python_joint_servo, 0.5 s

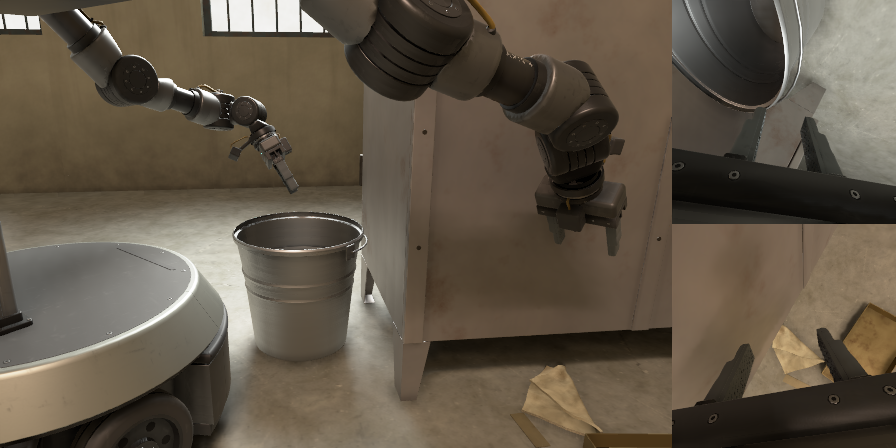R joints 20 46 -6 48 -40 -17 -139, 562 -648 324, 60 -5 -80, -9 -100 0, 70. L joints 35 -6 1 45 -58 -56 19, 590 14 315, 11 -56 -82, 64 67 -37, 40. Torso joints 368. Camera -268 -805 576, 75 60 -29, 62 -78 0
right.servo_j([0.350, 0.802, -0.101, 0.846, -0.702, -0.300, -2.430])
right.gripper.move(0.070)
left.servo_j([0.603, -0.113, 0.015, 0.777, -1.004, -0.980, 0.333])
left.gripper.move(0.040)
torso.move(0.368)

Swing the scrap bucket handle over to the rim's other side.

right.servo_j([0.350, 0.801, -0.102, 0.844, -0.702, -0.299, -2.431])
left.servo_j([0.601, -0.120, -0.066, 0.605, -0.817, -0.829, 0.169])
